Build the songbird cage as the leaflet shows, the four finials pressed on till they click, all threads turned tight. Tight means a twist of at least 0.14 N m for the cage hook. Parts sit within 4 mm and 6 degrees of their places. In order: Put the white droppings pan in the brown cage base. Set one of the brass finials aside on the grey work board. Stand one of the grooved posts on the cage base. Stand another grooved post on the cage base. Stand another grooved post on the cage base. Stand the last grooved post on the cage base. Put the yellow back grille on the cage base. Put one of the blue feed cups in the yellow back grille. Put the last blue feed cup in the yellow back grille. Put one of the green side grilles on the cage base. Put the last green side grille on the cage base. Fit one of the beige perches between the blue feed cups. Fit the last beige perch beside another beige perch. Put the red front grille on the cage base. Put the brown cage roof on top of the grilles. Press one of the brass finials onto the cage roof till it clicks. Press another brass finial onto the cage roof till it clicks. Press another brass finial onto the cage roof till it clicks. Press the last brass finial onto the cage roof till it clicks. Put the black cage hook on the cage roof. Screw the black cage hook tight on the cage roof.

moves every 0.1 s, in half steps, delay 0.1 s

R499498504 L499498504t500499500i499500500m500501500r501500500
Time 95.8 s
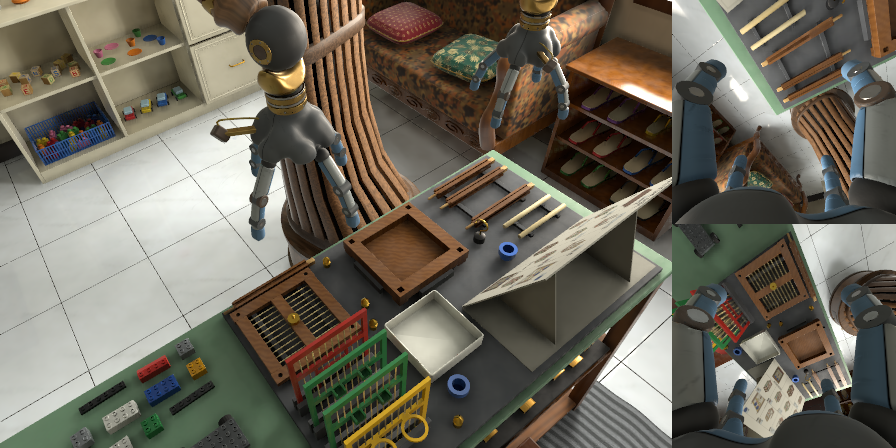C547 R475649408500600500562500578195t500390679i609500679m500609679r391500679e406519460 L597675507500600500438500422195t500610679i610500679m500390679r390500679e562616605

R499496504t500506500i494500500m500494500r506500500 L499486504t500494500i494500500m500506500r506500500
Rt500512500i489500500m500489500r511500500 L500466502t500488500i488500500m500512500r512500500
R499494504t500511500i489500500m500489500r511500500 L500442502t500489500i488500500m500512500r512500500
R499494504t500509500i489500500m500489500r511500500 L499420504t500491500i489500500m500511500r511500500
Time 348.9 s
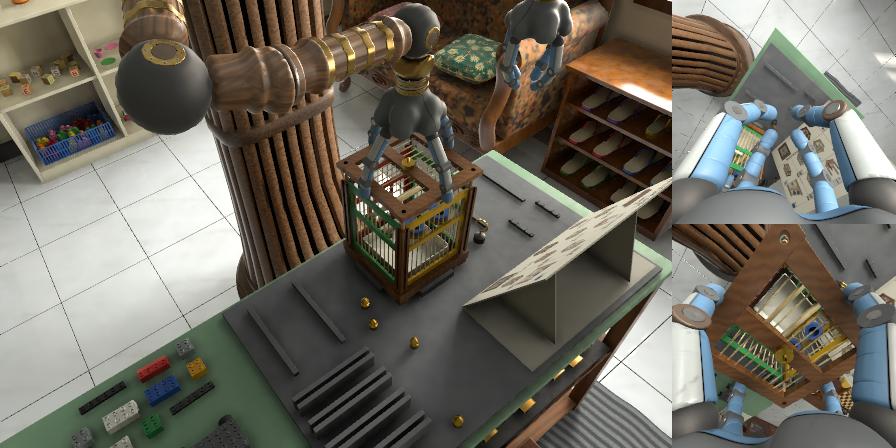C547 R525667442500600500558500419195t500390678i611500678m500610678r390500679e443578381 L596657499500600499586500551036t500528679i528500679m500472679r472501678e614594601

R496508501
R498512502498500498500
R498516502
R496518501
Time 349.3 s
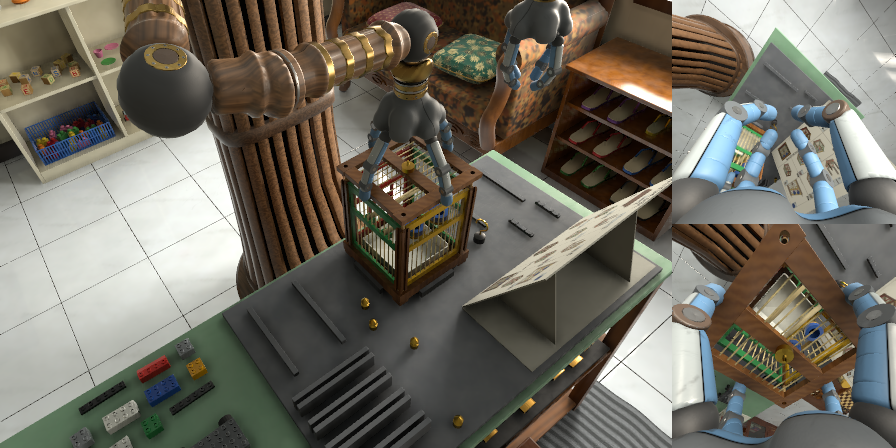C547 R525671442501600499558499419195t500390678i611500678m500610678r390500679e443580382 L596657499500600499586500551036t500528679i528500679m500472679r472501678e614594601

R496522501
R496522499e502510502
R498518500e507506504
R498510502i461501508m501467507e502502500
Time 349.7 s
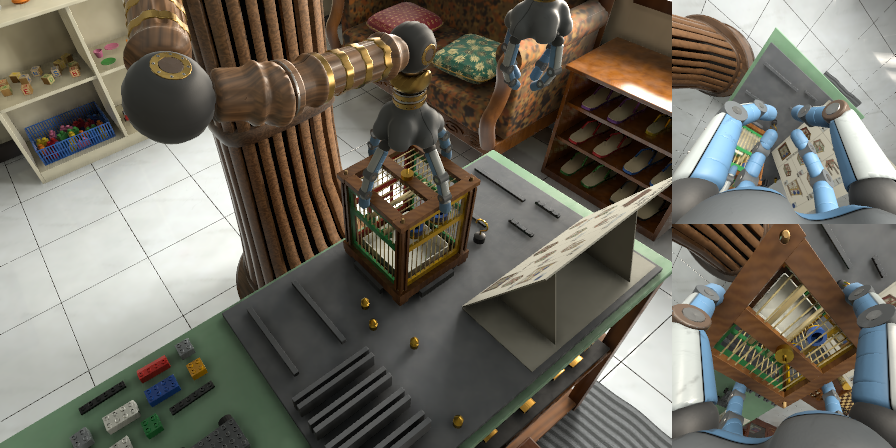C547 R525675442501600499558499419195t500390678i610500678m500610678r390500679e443582382 L596657499500600499586500551036t500528679i528500679m500472679r472501678e614594601

hold
hold
hold
R498500500t500517505i469501508m500474507r529501507
Rt500506502i488500504m500490503r511500503
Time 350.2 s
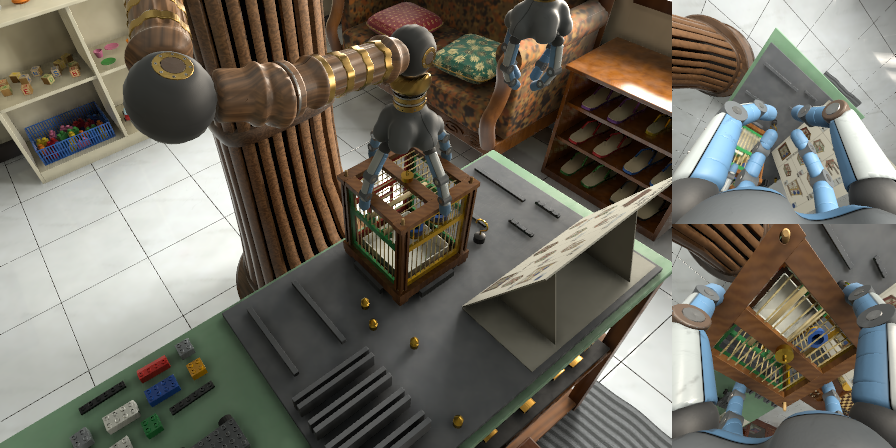C547 R525676442500600499558499419195t500390678i611500678m500610678r390500679e443582382 L596657499500600499586500551036t500528679i528500679m500472679r472501678e614594601

Rt500499500i501500500m500501500r499500500
Rt500499500i501500500m500501499r499500500
Rt500499500i501500500m500501499r499500500
Rt500499499i501500499m500501499r499500499
Rt500495497i504500497m500505497r496500497
Rt500489493i510500493m500511493r490500493
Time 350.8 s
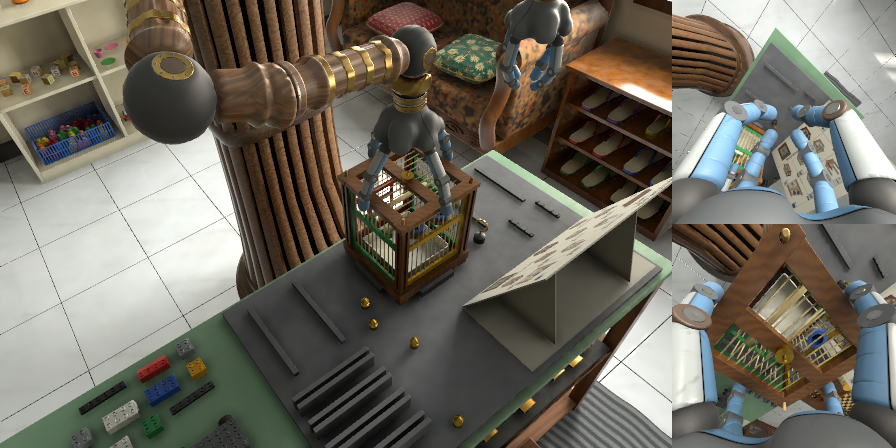C547 R525676442501600499558499419195t500387677i614500677m500613677r387500678e443582382 L596657499500600499586500551036t500528679i528500679m500472679r472501678e614594601

Rt500486491i514500491m500515490r486500490
Rt500488491i512500491m500513491r487500491
Rt500494495m500507495
Ri503500497
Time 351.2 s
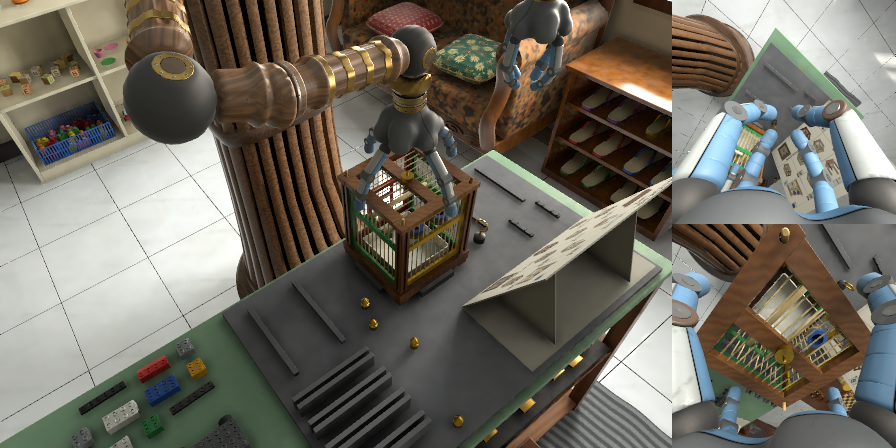C547 R525676442501600499558499419195t500373668i626500669m500627668r375500669e443582382 L596657499500600499586500551036t500528679i528500679m500472679r472501678e614594601

hold
hold
hold
R496496501
R496494501
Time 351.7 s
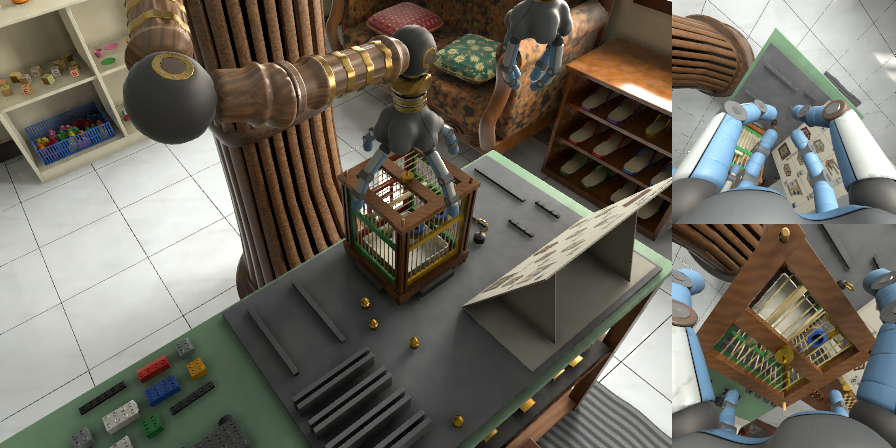C547 R525676442501600499558499419195t500371666i629500666m500629666r371500666e443582382 L596657499500600499586500551036t500528679i528500679m500472679r472501678e614594601

R498486502
R498476502
R498468502
R498468500
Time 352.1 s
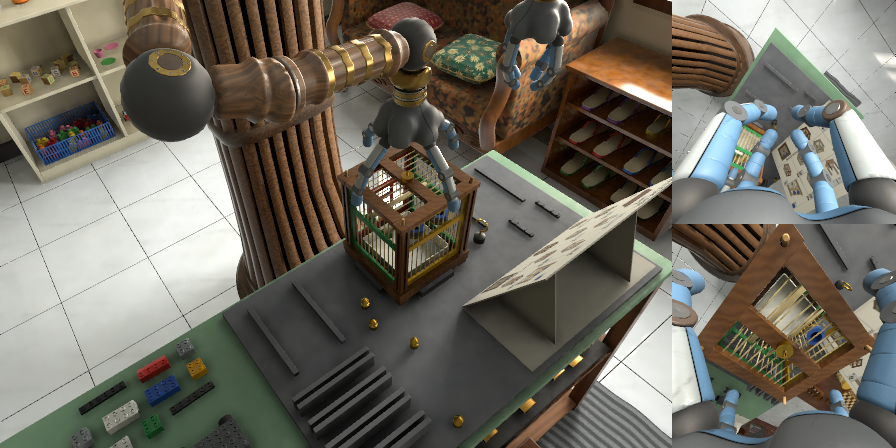C547 R525673443501600499558499419195t500371666i629500666m500629666r371500666e443581382 L596657499500600499586500551036t500528679i528500679m500472679r472501678e614594601

R496474499
R496482501
hold
R498498502
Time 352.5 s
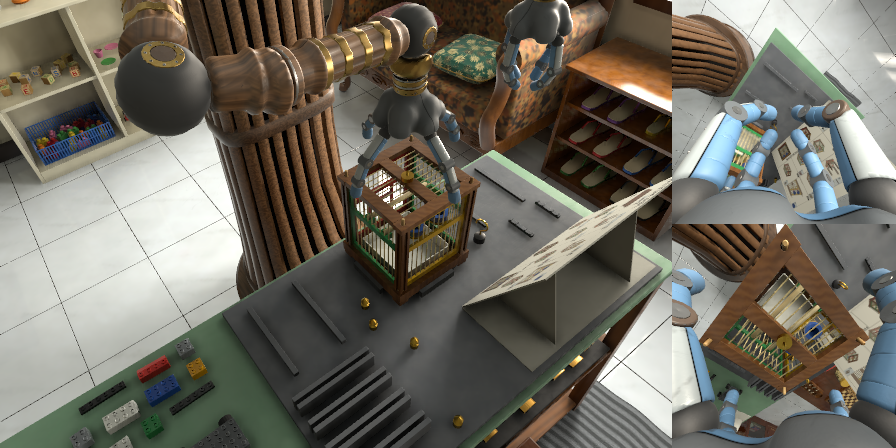C547 R525668442501600499558499419195t500371666i629500666m500629666r371500666e443578381 L596657499500600499586500551036t500528679i528500679m500472679r472501678e614594601

hold
hold
R491492496t500502502i498500502m500498502r502500502
R483484492t500508506i492500506m500492506r508500506
R470474486t500512509i488500509m500487509r512500509e471476490
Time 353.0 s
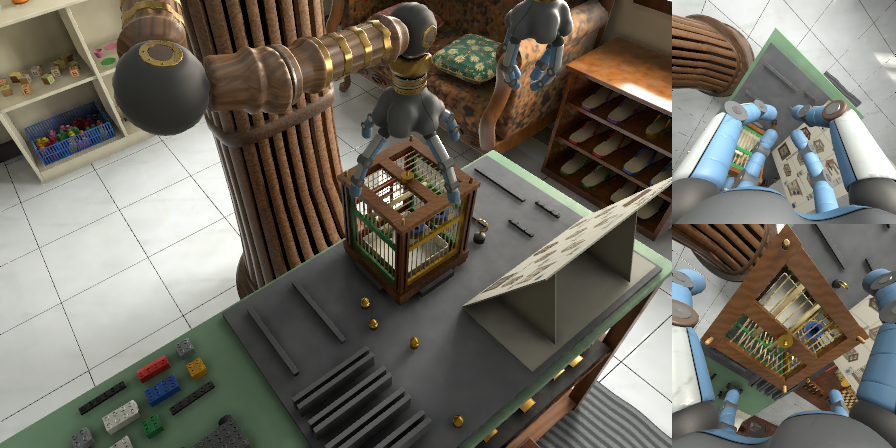C547 R524667442501600499558499419195t500372667i628500667m500628667r372500667e442578381 L596657499500600499586500551036t500528679i528500679m500472679r472501678e614594601

R458462477t500511508i488500508m500486509r513500509
R447446471t500510506i488500507m500486507r513500507
R438438465t500508505i488500506m500487505r514500505
R433436459t500508503i490500504m500488503r513500503e420452490
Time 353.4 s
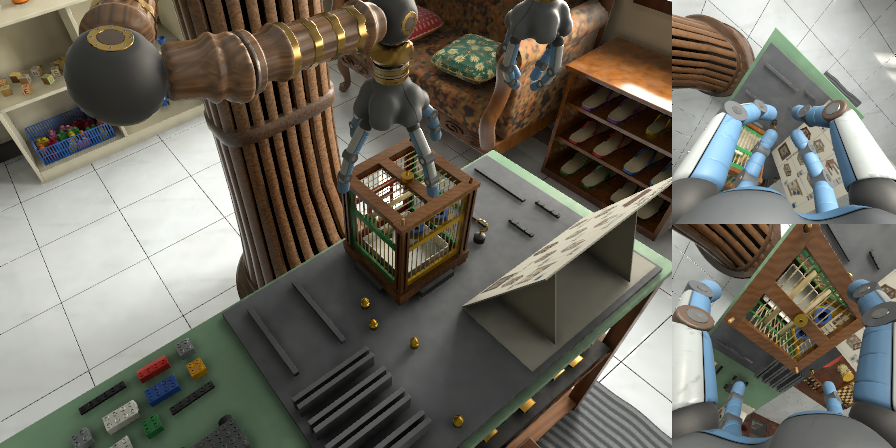C547 R515657436501600499558498419195t500386677i614500676m500612677r387500677e432571379 L596657499500600499586500550036t500528679i528500679m500472679r472501678e614594601

R431438457t500507501i491500502m500490501r510500501e412448492
R434450452t500507500i489500500m500488500r511500500e411456498
R442468445502498502500t500505500i489500500m500489500r512500500
R450492434t500506500i489500500m500489500r512500500
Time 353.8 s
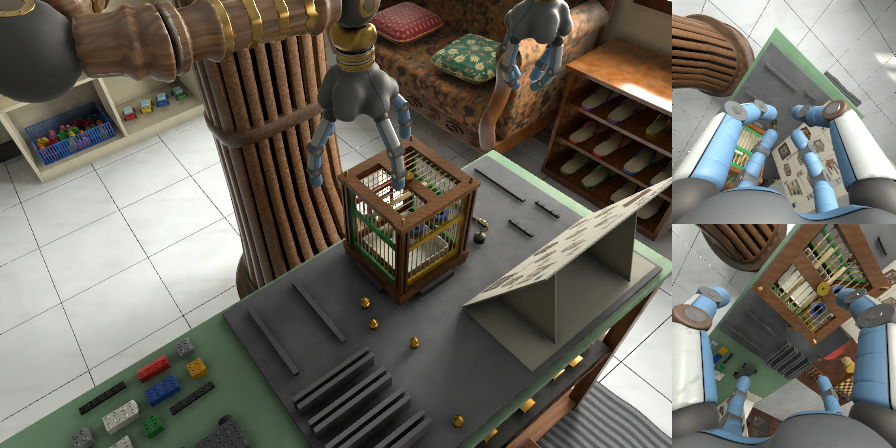C547 R501645426502600499558498419181t500396679i600500679m500597679r402500679e412561377 L596657499500600499586500551036t500528679i528500679m500472679r472501678e614594602

R456514426500496502500t500509500i489500500m500489500r512500500
R462532419500494502500t500510500i489500500m500489500r512500500e439504510
R467542413500494500500t500510500i489500500m500489500r512500500e446508513
R467544413498494500500t500509500i489500500m500488500r512500500
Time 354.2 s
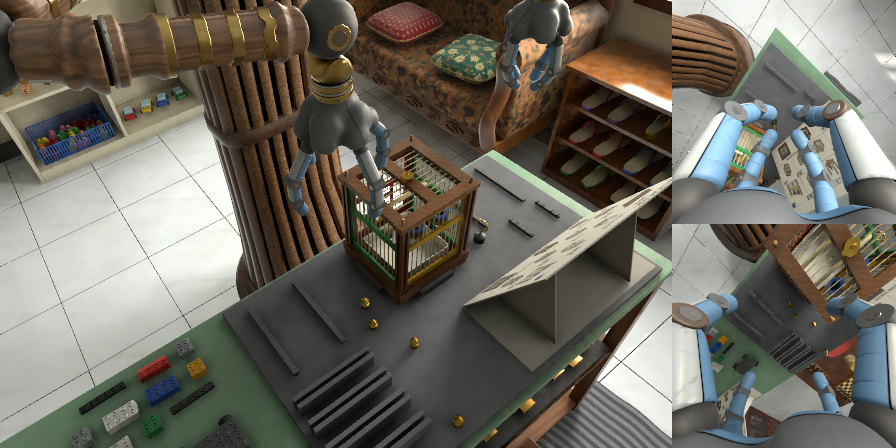C547 R492650409501600500562500421157t500407679i586500679m500584679r417500679e395560379 L596657499500600499586500551036t500528679i528500679m500472679r472501678e614595601

R465544413498496500500t500509500i489500500m500488500r512500500
R467548415498496500500t500509500i489500500m500488500r512500500
R467546413498494500500t500510500i488500500m500488500r512500500e476514509
R469546414498494500500t500510500i488500500m500488500r512500500
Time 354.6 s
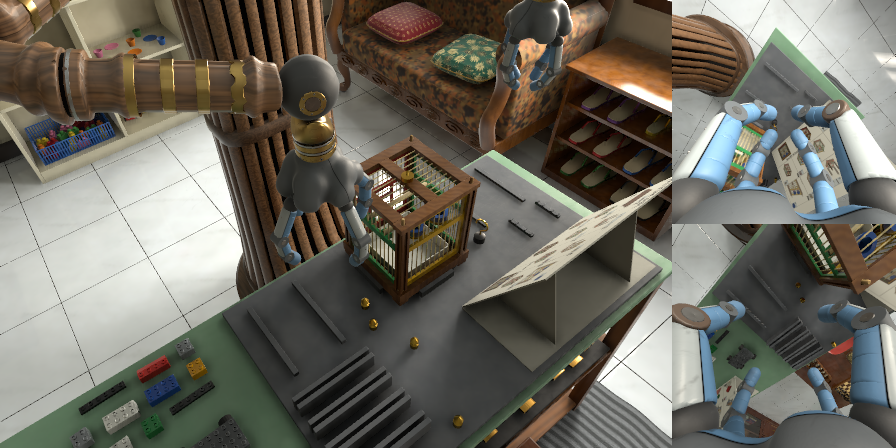C547 R485660390501600500565500424131t500419679i573500679m500570679r432500679e384564382 L596657499500600499586500551036t500528679i528500679m500472679r472501678e613594602

R467546413498494500500t500510500i488500500m500488500r512500500
R469546416498494500500t500510500i488500500m500488500r512500500
R467546415498494500500t500511500i488500500m500488500r512500500e497520504
R467544415498494500500t500512500i488500500m500487500r512500500e500516502
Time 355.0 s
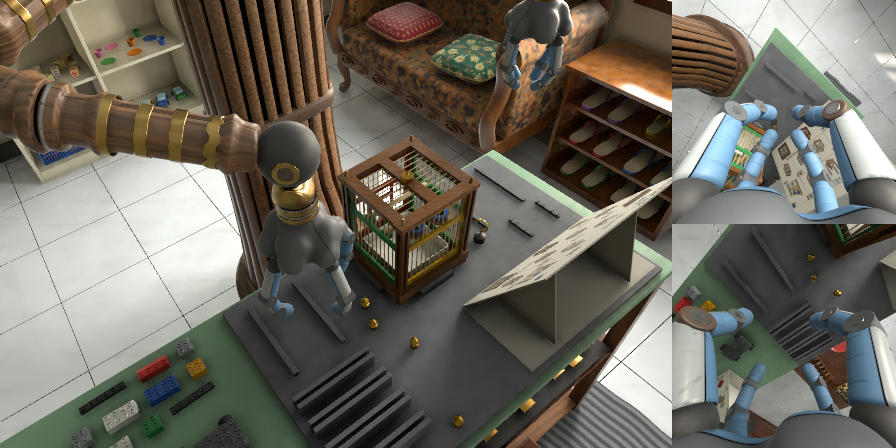C547 R478671370501600500569500427104t500431679i559500679m500555679r446500679e379568384 L596657499500600499586500551036t500528679i528500679m500472679r472501678e614594602

R469544414498496500500t500512500i487500500m500487500r512500500e504522501
R469546414498496500500t500512500i487500500m500487500r512500500e513526499
R469544416498494500500t500513500i487500500m500487500r512500500
R472542421498494500500t500513500i487500500m500487500r513500500
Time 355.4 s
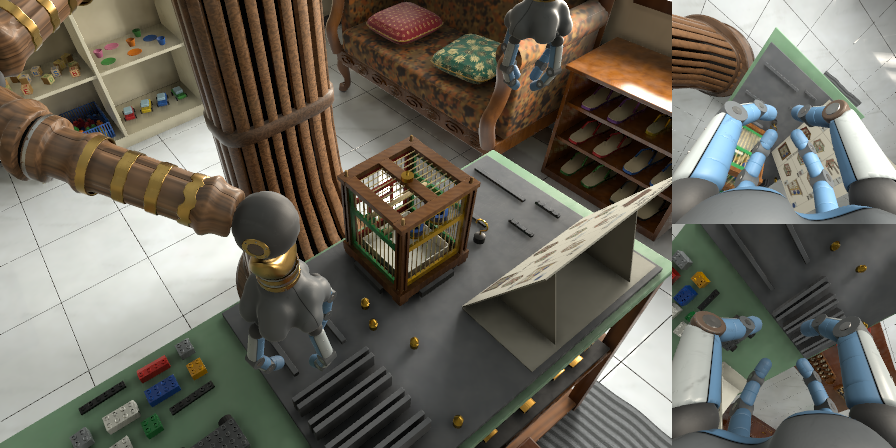C547 R471681350500600501572500430073t500447679i544500679m500540679r460500679e379573385 L596657499500600499586500551036t500528679i528500679m500472679r472501678e614594602

R476542430498494500500t500513500i487500500m500487500r513500500
R491540455t500513500i487500500m500493500r506500500
R508536483498496502500t500513499i493500499m500494499r506500499e532522494
R527530520t500513499i494500499e530514494
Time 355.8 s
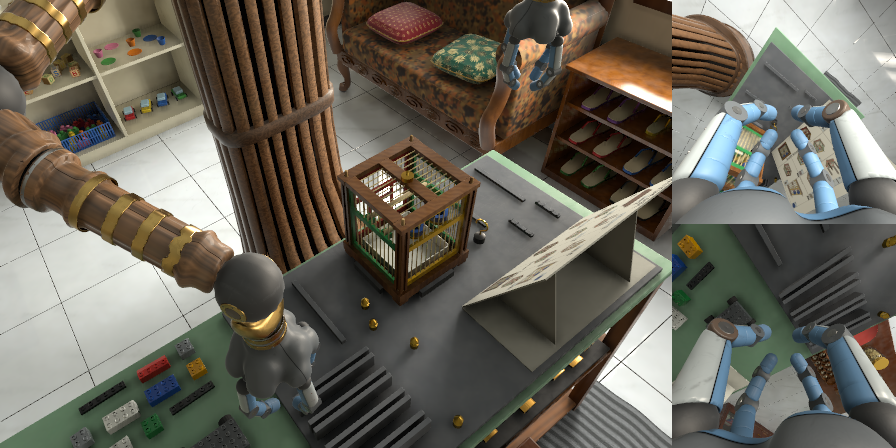C547 R467691337501600501574500433044t500464679i529500680m500527680r472500679e382580385 L595657498500600500586500551036t500528679i528500679m500472679r472501678e614594602

R541526549498498500500t500502499i494500498m500494498r506500498e526514495
R551524570498498500500t500506497i485500494m500486494r514500494
R557522579t500503500i499500500m500500501r500500501
R558524586t500505499i496500498m500496498r504500498e538522496
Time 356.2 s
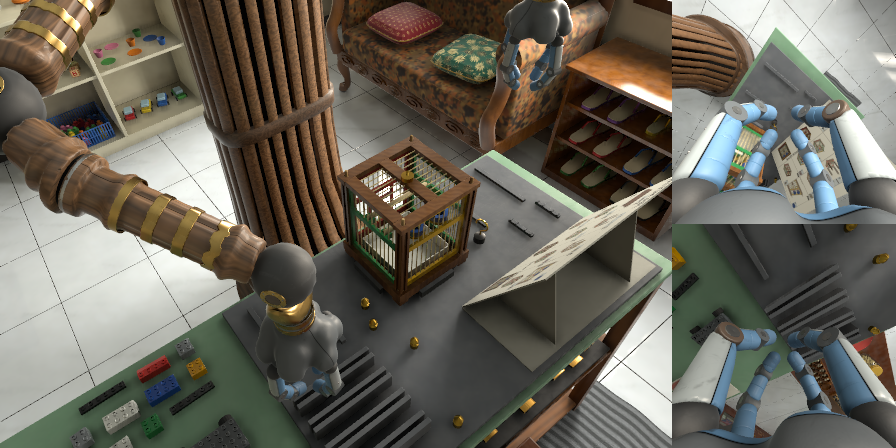C547 R477697348500600500576500435026t500473677i518500676m500518676r482500676e387583384 L596657499500600500586500551036t500528679i528500679m500472679r472501678e614594602

R560524586500498500500t500510496i489500494m500489494r512500494e542524496
R558522584t500501501i505500502m500505501r496500501e544524497
R558524584t500501500i499500500m500499500r501500500e547526498
R557522581t500495503i511500505m500511505r489500505e549528500
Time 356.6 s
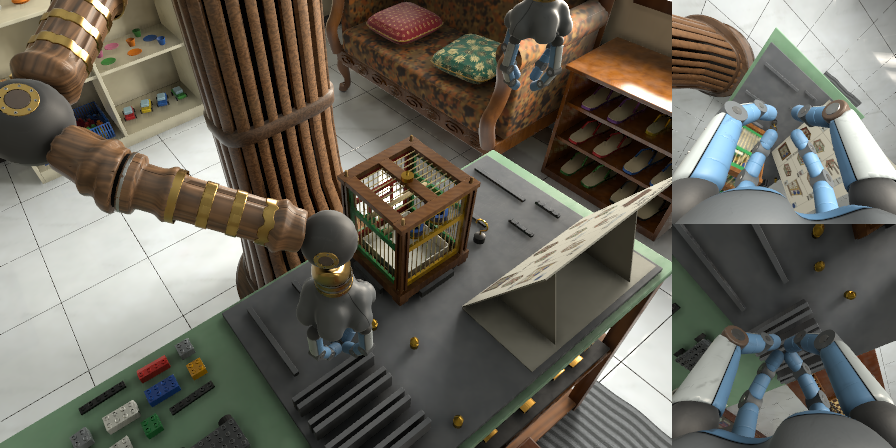C547 R490703366500600500576500435018t500479676i517500675m500517675r484500675e395588383 L596657499500600500586500551036t500528679i528500679m500472679r472501678e614594601

R553522578500498500500t500497502r493500503e549528502
R545518569t500498502e544528503
R534514554e536520501
R523508535e526512501
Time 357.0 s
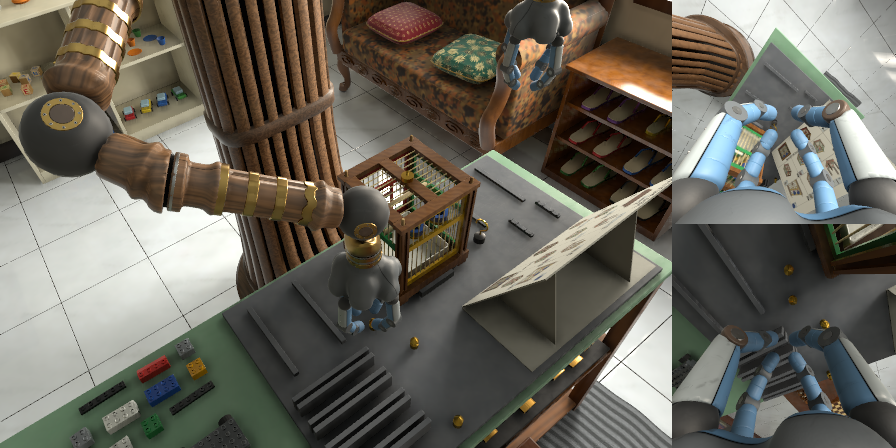C547 R501707382500600500577500436029t500475679i524500678m500524678r476500678e405594383 L596657499500600500586500551036t500528679i528500679m500472679r472501678e614594601

R512504521e516508501
R504502509
R499500504
hold
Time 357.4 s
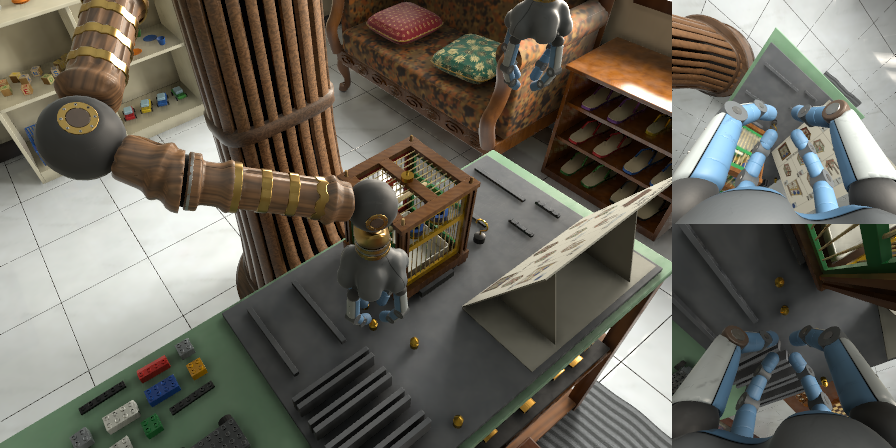C547 R504709386500600500577500436029t500475679i524500678m500524679r475500679e409595384 L596657499500600499586500551036t500528679i528500679m500472679r472501678e614594602

hold
R497506504
R496516507
R497532514
R498548520
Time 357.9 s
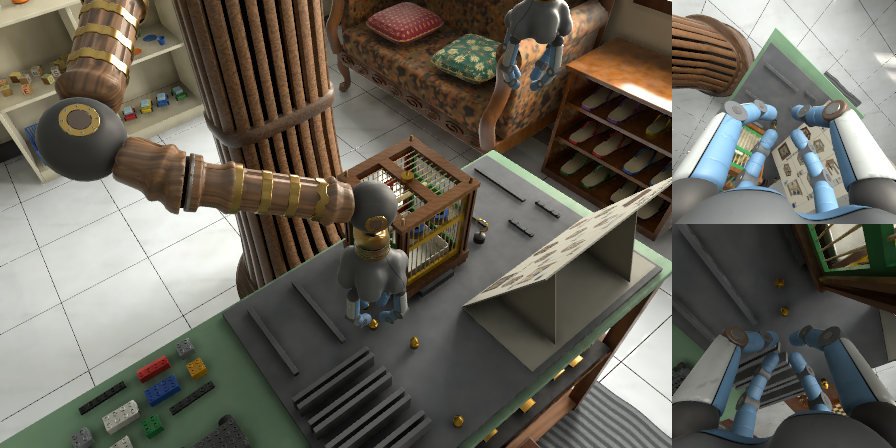C547 R504711387500600500577500436029t500475679i524500678m500524679r475500679e410598385 L596657499500600499586500551036t500528679i528500679m500472679r472501678e614594602

R495562523e513536515
R495566523e515538515
R496562520e513538517
R496554518e513534515
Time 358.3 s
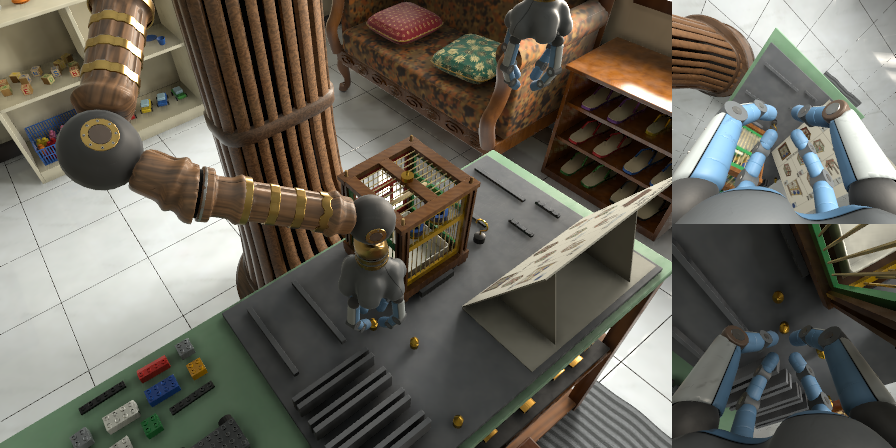C547 R504723392499600500577500436029t500475679i524500678m500524679r475500679e412604387 L596657499500600500586500551036t500528679i528500679m500472679r472501678e614594602

R498538508e512522511
R499524506e509516508
R498512500e505508505
R496506501
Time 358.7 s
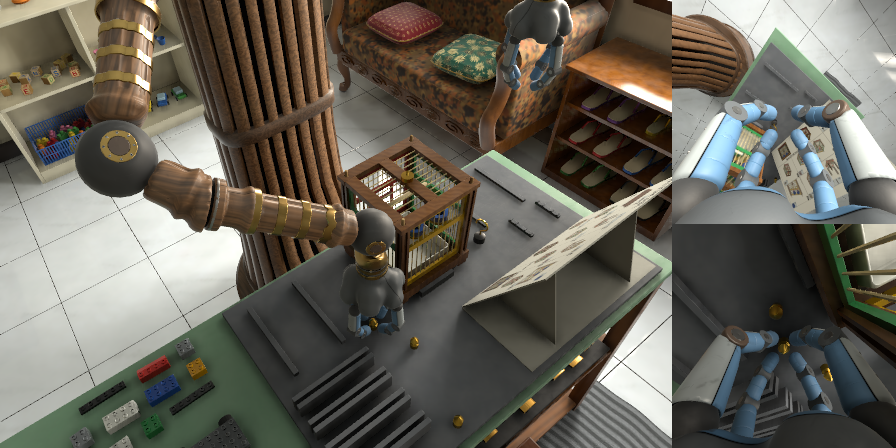C547 R504733394500600500577500436029t500475679i524500678m500524679r475500679e414610390 L596657499500600499586500551036t500528679i528500679m500472679r472501678e614594602

hold
hold
hold
Rt500505500i496500500m500496500r505500500
hold
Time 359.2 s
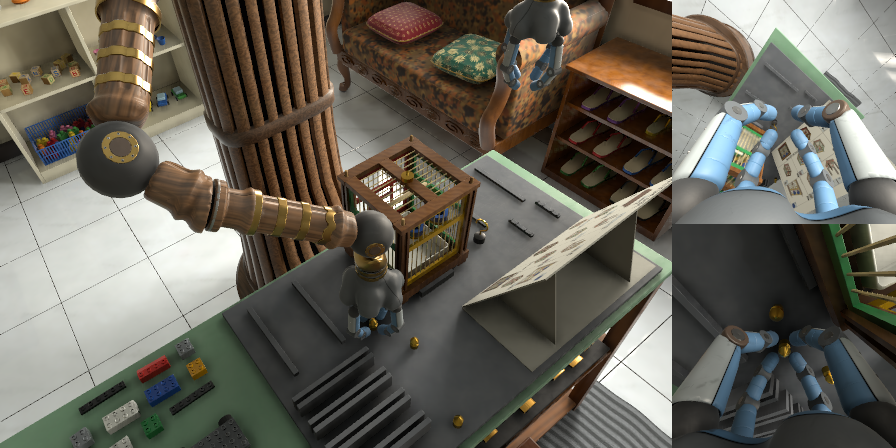C547 R504734394500600500577500436029t500475679i524500678m500524679r475500679e414610390 L596657499500600499586500551036t500528679i528500679m500472679r472501678e614594602

Rt500505500i496500500m500495500r505500500
Rt500505500i496500500m500495500r505500500
Rt500505500i496500500m500495500r505500500
Rt500505500i495500500m500495500r505500500
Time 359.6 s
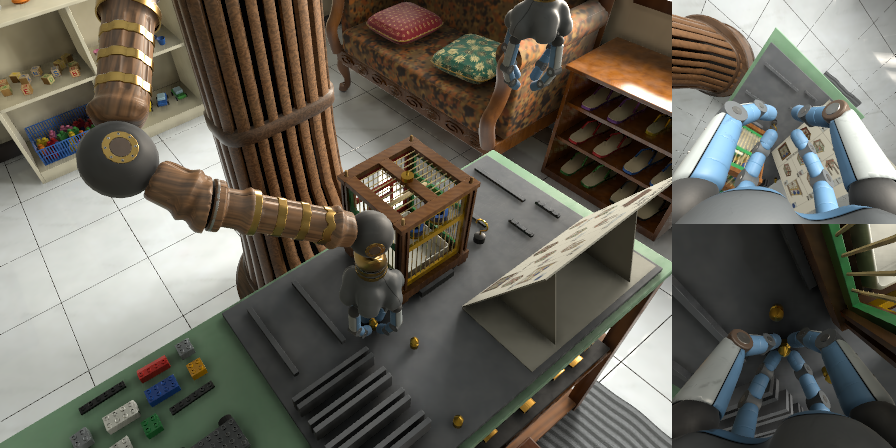C547 R504734394500600500577500436018t500481679i520500679m500520679r481500679e414610390 L596657499500600499586500551036t500528679i528500679m500472679r472501678e614594602

Rt500506500i495500500m500495500r506500500
Rt500500499i495500500m500500499r501500499
R498500500t500514491i481500488m500479487r520500487
Rt500528480i463500470m500460469r538500469
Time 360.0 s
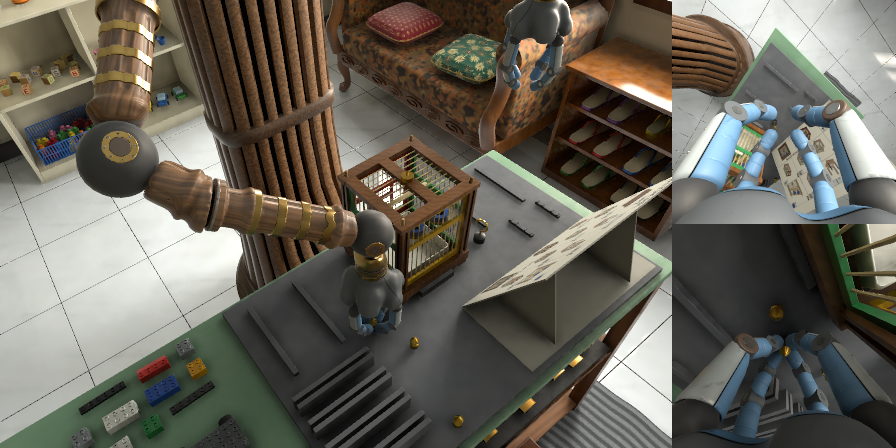C547 R504733394500600500577500436013t500485680i516500680m500517680r484500680e414610390 L596657499500600499586500551036t500528679i528500679m500472679r472501678e614594602

Rt500537471i452500454m500450454r549500454
Rt500535472i453500456
R498496502i454500457r547501456
R498494502m500452456
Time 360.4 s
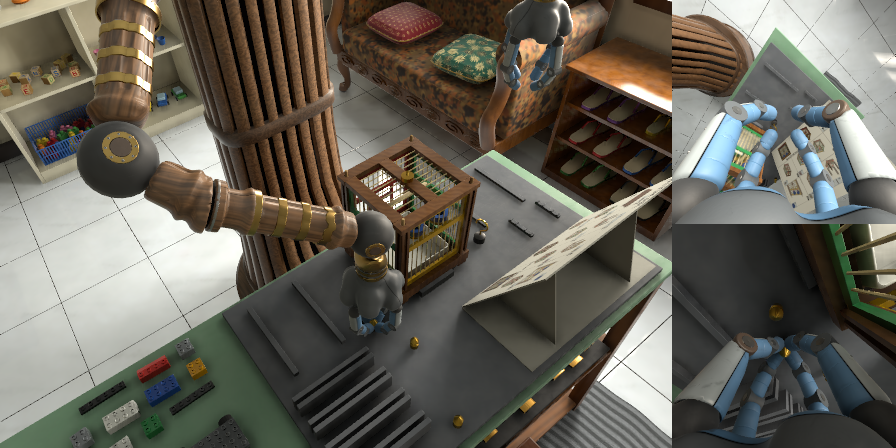C547 R504734394500600500577500436008t500488678i514500677m500515678r487500677e414610390 L596657499500600500586500551036t500528679i528500679m500472679r472501678e614594602

R498484500
R496470499
R494452499
R490434498e483462482
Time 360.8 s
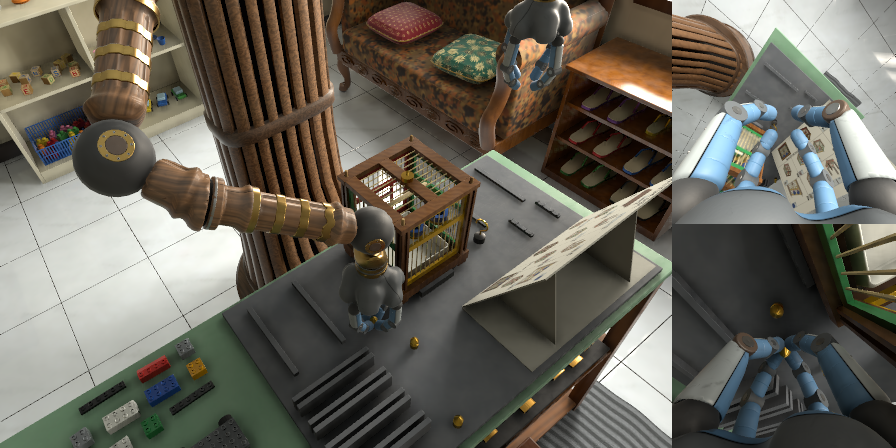C547 R504730394500600500577500436008t500488677i514500677m500515678r487500677e413609389 L596657499500600499586500551036t500528679i528500679m500472679r472501678e614594602

R486418497e480450479
R484404497e474442478
R488398498e475442481
R492398500502500500500e483444482
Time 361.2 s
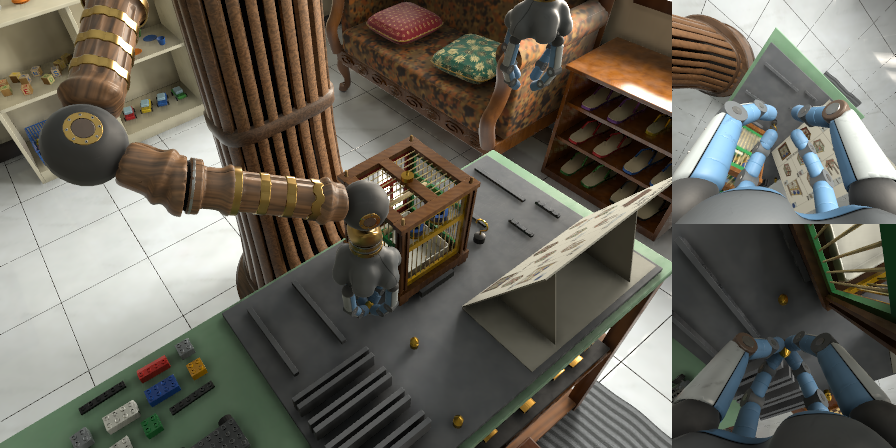C547 R501713393500600499577499436008t500488677i514500677m500515678r487500677e407598385 L596657499500600500586500551036t500528679i528500679m500472679r472501678e614594602

R499398506e491446484
R506400511e499450485
R517402518e513452486
R527406526e523456486
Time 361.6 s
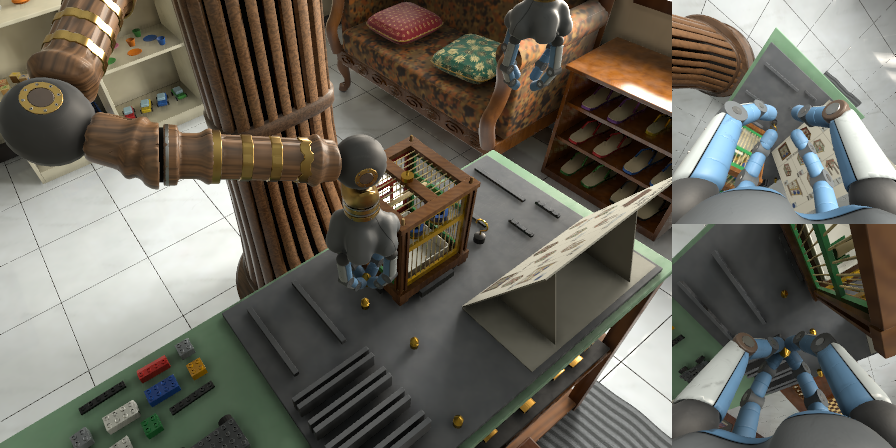C547 R501690394500600500577499436008t500488677i514500677m500515678r487500677e403586381 L596657499500600500586500551036t500528679i528500679m500472679r472501678e614594602

R536414534e539460488
R544422542e549470490
R548438545e561476492
R547458547
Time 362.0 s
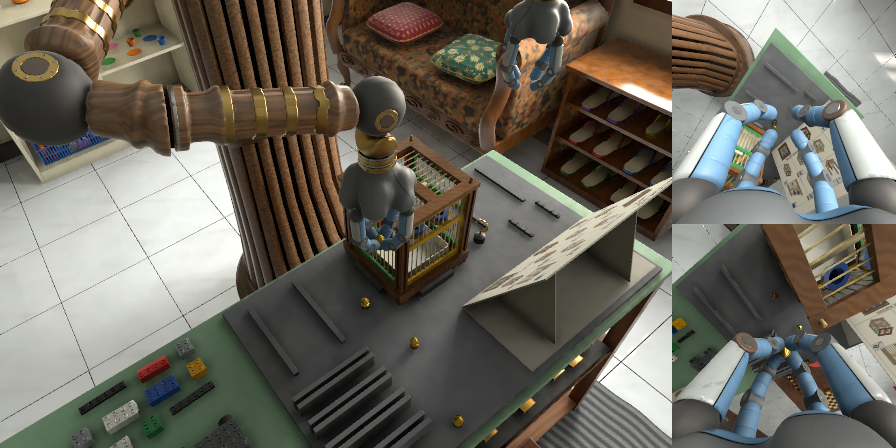C547 R509671401500600500577500436008t500488677i514500677m500515678r487500677e410577379 L596657499500600500586500551036t500528679i528500679m500472679r472501678e614594601

R540474541t500533474r547502457
R530486533
R516496520
R506502509
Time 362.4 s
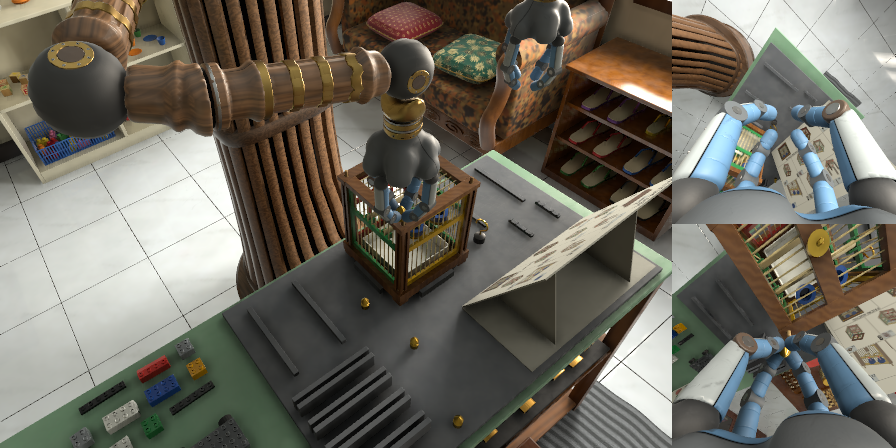C547 R519664410500600500577500436008t500488677i514500677m500515678r487500677e421575378 L596657499500600500586500551036t500528679i528500679m500472679r472501678e614594601

R499504504
hold
hold
hold
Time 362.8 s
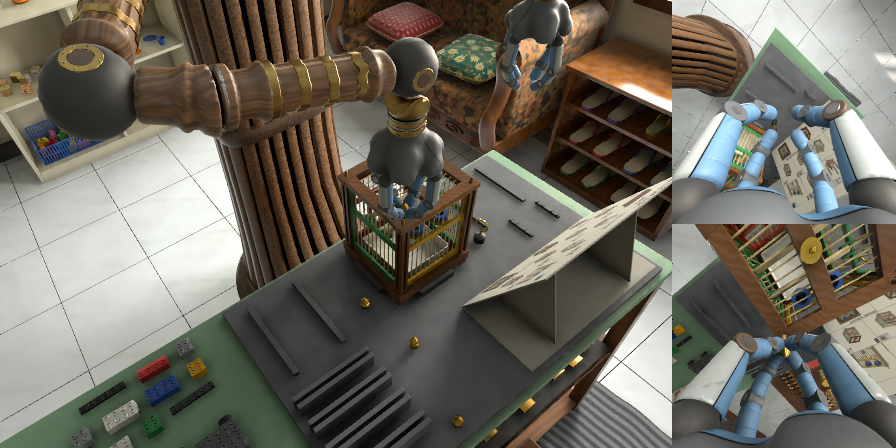C547 R520665411500600500577500436008t500488677i514500677m500515678r487500677e422576378 L596657499500600500586500550036t500528679i528500679m500472679r472501678e614594601

R498500502
R498504502
R496510501
R496514501
R496516501500500498500i454499456m500451455
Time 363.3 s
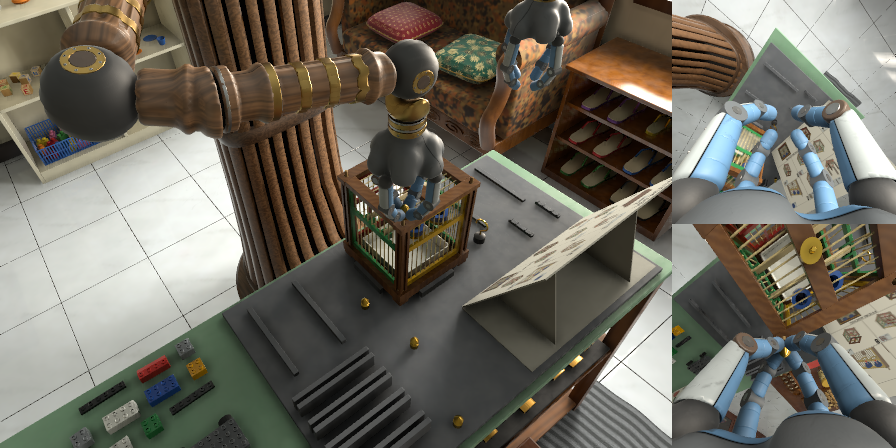C547 R520667411500600500577500436008t500488677i514500678m500515678r487500677e422577379 L596657499500600499586500551036t500528679i528500679m500472679r472501678e614594602

R496518501
R496522501e505510503
R496524501e507510504
R496524501t500534473i454500457m500451456r547500456e505512503
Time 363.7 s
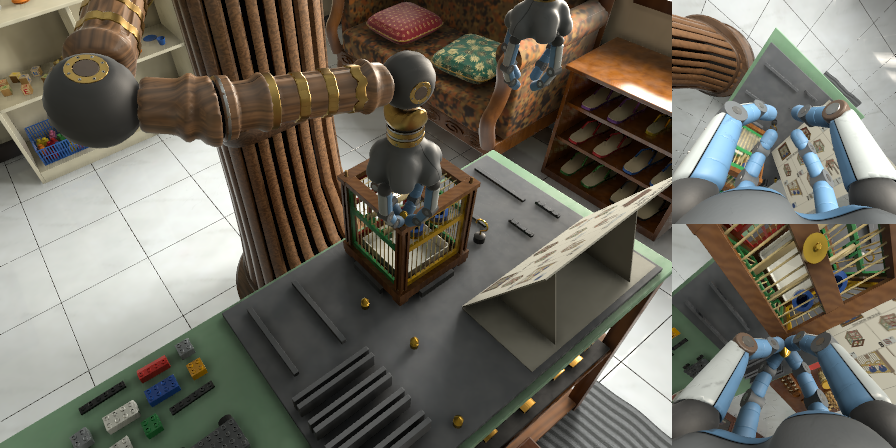C547 R520670411501600500577500436007t500488677i514500677m500515678r487500677e422579379 L596657499500600499586500550036t500528679i528500679m500472679r472501678e614594602

R496528501
R496530499
R496528499
R496520499
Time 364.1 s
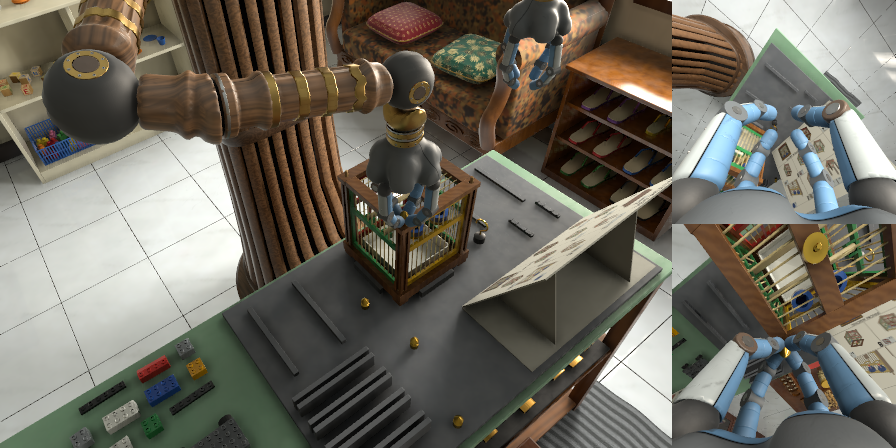C547 R520671411501600500577499436007t500488677i514500677m500515678r487500677e422579379 L595657499500600499586500551036t500528679i528500679m500472679r472501678e614594601

R496510501
R496500501
R496492501
hold
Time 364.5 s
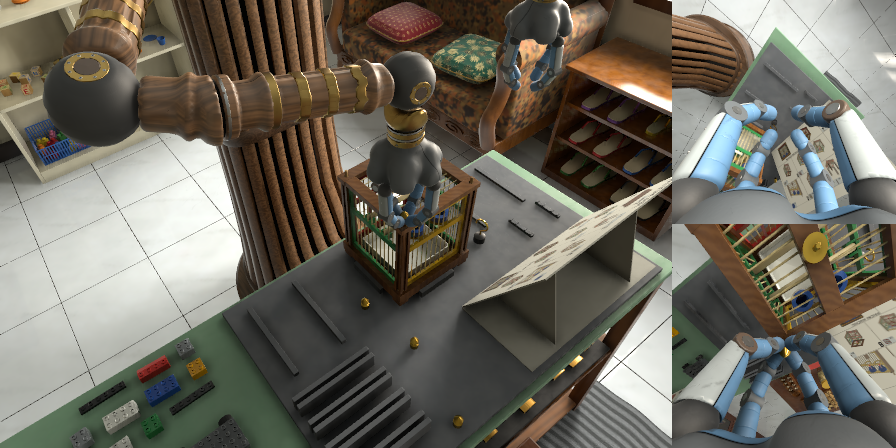C547 R520670411501600500577500436007t500488677i514500677m500515678r487499677e422579379 L596657498500600500586500551036t500528679i528500679m500472679r472501678e614594601

R495492503
hold
hold
hold
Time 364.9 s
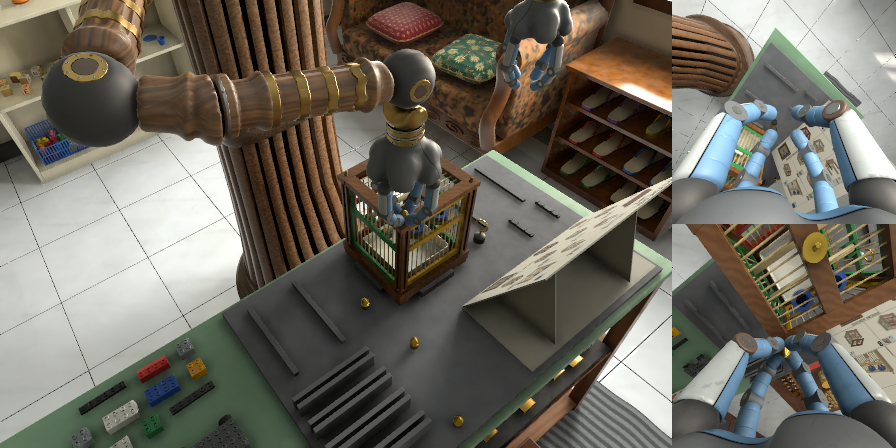C547 R520669411501600500577499436007t500488677i514500677m500515678r487499677e422579379 L596657499500600499586500551036t500528679i528500679m500472679r472501678e614594602

R498502500t500520486i471500479m500469479r529500479
R498504500t500502499i497500499m500497499r503500499
R496502501t500499500i501500500m500501500r499500500
R496498501t500499500m500501500r499500500
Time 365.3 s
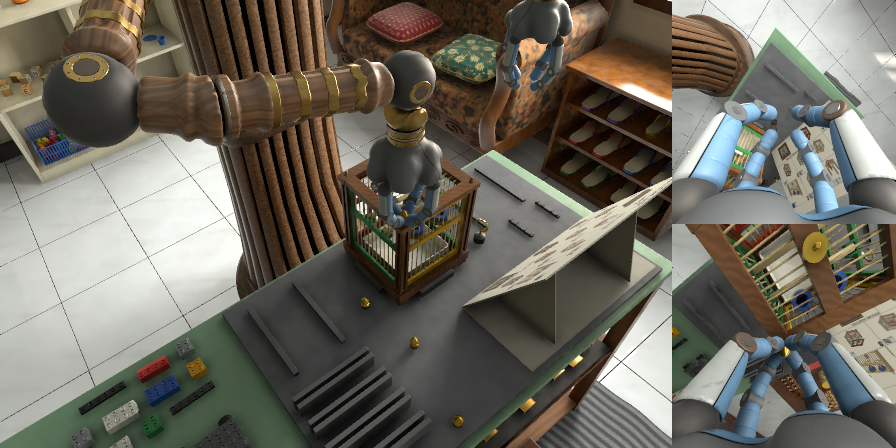C547 R520670411501600500577500436009t500487678i515500678m500516678r486499678e422579379 L596657499500600500586500551036t500528679i528500679m500472679r472501678e614594602

R496494501t500499499i501500499m500501499r499500499
R498486500t500499499i501500499m500501499r499500499
R498472498t500492499i507500499m500507499r493501499
R497464493500502500500t500490500i509500500m500509500r491501500e503478496
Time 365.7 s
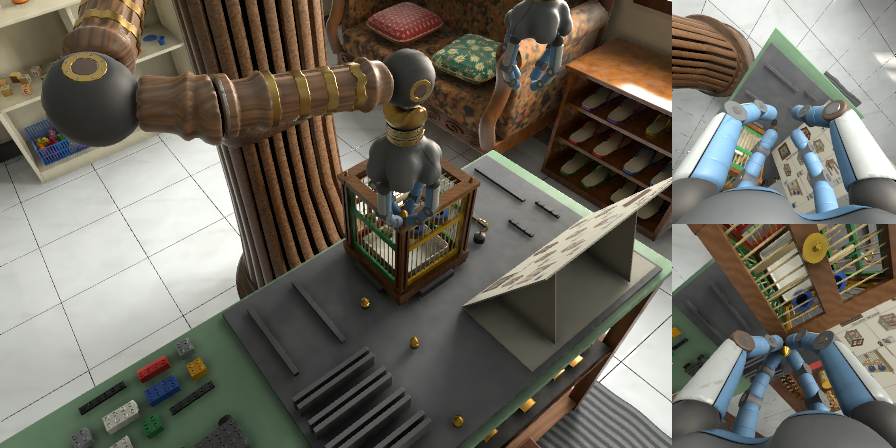C547 R520669411501600500577500436015t500484678i518500678m500518678r483499678e422578379 L596657499500600499586500551036t500528679i528500679m500472679r472501678e614594602

R497462485500506500500t500491501r492501501e501474496
R499466475500510500500t500497501i503500501m500502501r496500501
R500488463500518500500i500500501r499500501
R500516453500524500500
